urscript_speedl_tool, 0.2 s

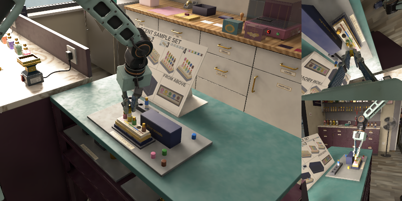R -71 528 868, -14 94 31, -90 2 -44, 14. Camera 645, 0 50 87, 100 -1 0

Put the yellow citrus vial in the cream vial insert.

speedl(in_tool([0.012, 0.003, 0.022, 0.00, 0.00, 0.00]), a=5)
rq_move(243)
